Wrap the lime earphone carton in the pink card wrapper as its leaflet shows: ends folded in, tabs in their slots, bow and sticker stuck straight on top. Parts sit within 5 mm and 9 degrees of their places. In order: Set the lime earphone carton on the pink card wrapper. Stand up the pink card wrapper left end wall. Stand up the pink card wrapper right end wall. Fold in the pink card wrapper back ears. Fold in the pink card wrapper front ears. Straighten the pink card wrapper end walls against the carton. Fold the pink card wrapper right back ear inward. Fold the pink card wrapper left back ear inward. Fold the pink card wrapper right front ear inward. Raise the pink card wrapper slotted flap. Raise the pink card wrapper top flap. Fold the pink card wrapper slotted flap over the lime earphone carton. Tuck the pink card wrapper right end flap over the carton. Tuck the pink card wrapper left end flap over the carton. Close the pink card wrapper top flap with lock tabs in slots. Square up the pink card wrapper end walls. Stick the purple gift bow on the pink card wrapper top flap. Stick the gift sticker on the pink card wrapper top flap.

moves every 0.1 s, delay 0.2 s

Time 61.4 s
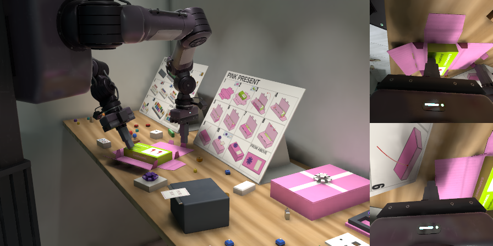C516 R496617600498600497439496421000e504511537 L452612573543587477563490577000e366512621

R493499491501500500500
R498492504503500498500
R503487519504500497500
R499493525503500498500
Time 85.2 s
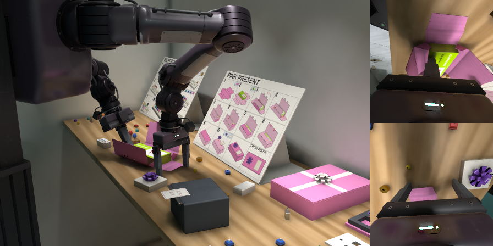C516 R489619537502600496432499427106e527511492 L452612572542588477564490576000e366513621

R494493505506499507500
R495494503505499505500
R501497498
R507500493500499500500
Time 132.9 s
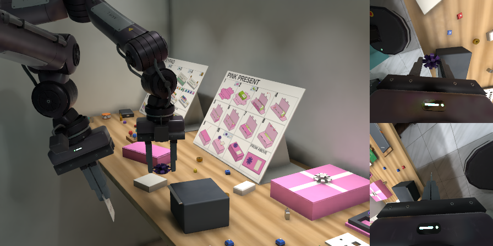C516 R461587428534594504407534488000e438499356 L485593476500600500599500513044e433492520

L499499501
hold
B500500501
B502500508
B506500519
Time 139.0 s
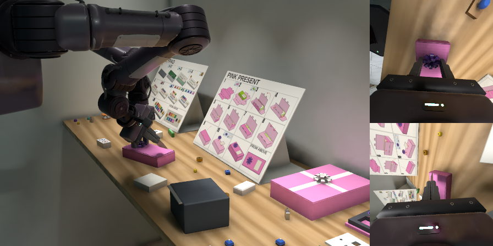C516 R476597549548567557457574449000e500510474 L459611575500600500565500576044e394503570

hold
hold
L498498500
L498493500
L499487500499500499496
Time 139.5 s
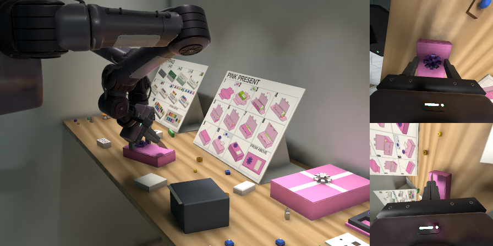C516 R476598549548567557457574449000e500510474 L459611575500600500565500576066e394503571

L500482500495500497500
L501480500490500494500
L503485499489500494500
L505490499490499495496
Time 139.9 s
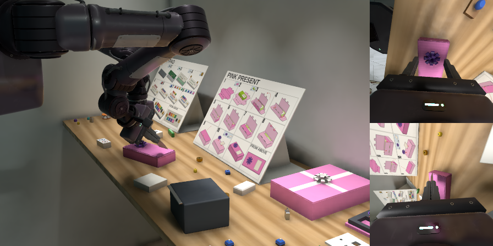C516 R476598549548567557457574449000e500510474 L460605575503600495564502576062e392501572

L507493497491499496500e498502502
R499499500 L506494497491500496496
R498500501 L505496497491500496500
R497501504 L504497498491499496496
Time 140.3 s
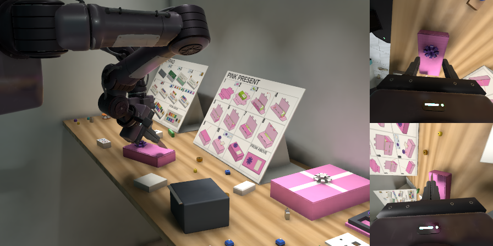C516 R476597549548567557457574449000e500510474 L462601575511597480564508576054e386500576

R497501505 L503498499491498496500
R497500505 L503498499491498496496
R497500507500501500500 L504499497491499496500
R497501509 L504500498492499495500
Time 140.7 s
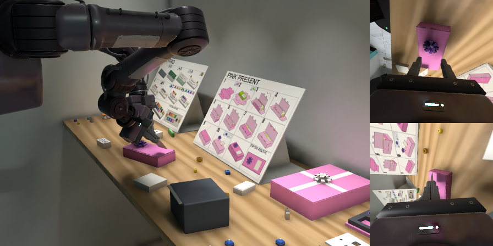C516 R476598551548567557457574449000e500510475 L464600574518593467564514576046e384503578

R497501511 L504501498492498495500
R497501511 L504500498491498496500
R496501512501500499500 L505501496489498495500
R496501513 L507502495488497494500
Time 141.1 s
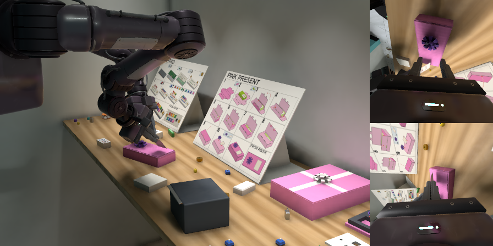C516 R475599555548567557457574449000e498512478 L467600574525586456563519575046e382508579

R497501510 L503501497491498496500
L501499499496499498500
hold
R499499498501499500500
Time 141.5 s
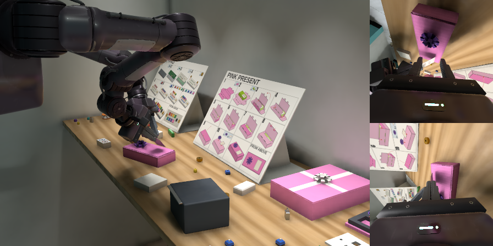C516 R473600560549566557457575450000e495514482 L469601573532577445563526574046e381514579

hold
hold
R500504503501500499500 L502501498498499499460
R501509506501500498500 L506503496495498498460
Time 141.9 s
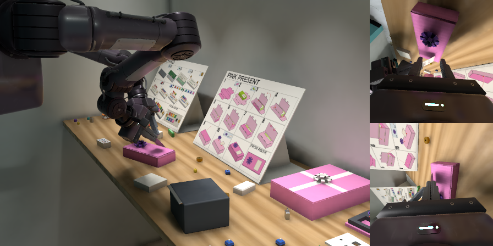C516 R473600560548566558458576450000e496513482 L469601573533577445562526574046e381514579

R498511502502500498500 L509505492496499498460
R496510496503500497500 L510505488
R495511493504500497500 L510506485500500500461
R495510495504500497500e492502510 L510507485
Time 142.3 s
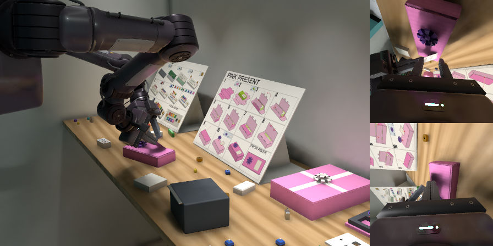C516 R473604562550563560460578452000e494515484 L473603571535573442562528573032e383517577

R497509497503500497500 L508508486
R498506498 L506508489
R499503498 L503508494
L500507495
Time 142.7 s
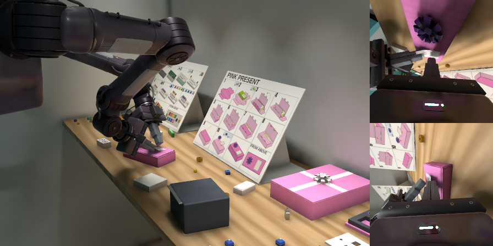C516 R472609560553558563463582456000e492516487 L477607565535574442562528573000e387520574

R499500499 L499505497
L499503498
hold
R499499499500500500512
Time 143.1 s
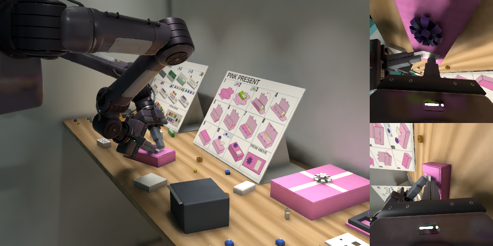C516 R472609560553557563463582456000e491517487 L478609564536573442562528573000e389522572

R499497499 L499503498
R498496499
R495496495
R491495489
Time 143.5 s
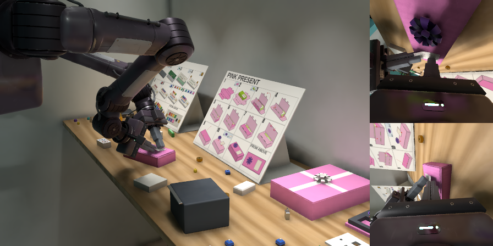C516 R472609560553557563463582456002e491517487 L478609564536573442562528573000e389522572

R488492481
R488488475498500502500 L498502498
R495481470495500505500 L497498496
R504475468492501508500e518507460 L494495493
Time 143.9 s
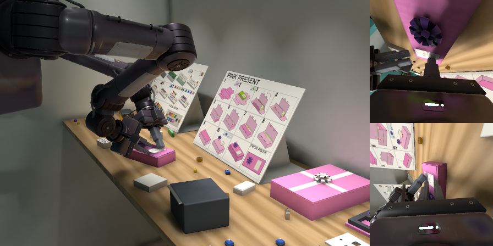C516 R468606554552558562463581455012e493520484 L478609564536573442562528573000e389522572

R515473472489501510500 L489495488
R521475480488500510500 L485498485
R514484489492500506500 L488503489
R504494497497500502500 L494506496
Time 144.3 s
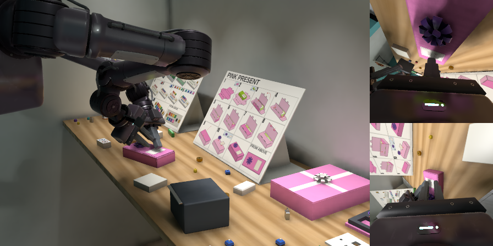C516 R474594540543574551452567443012e503520464 L475608560535574442562528573000e383521576

L498504499
R499500500
hold
hold
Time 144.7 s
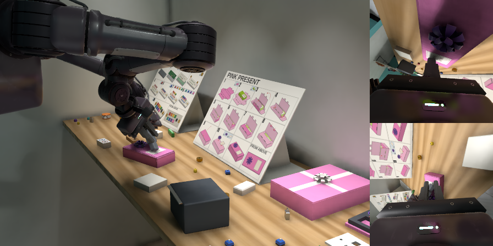C516 R475593540541576549451565441012e504518462 L474609558536573442562528573000e382522577

hold
hold
hold
R500500500
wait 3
R499499500 L497495501
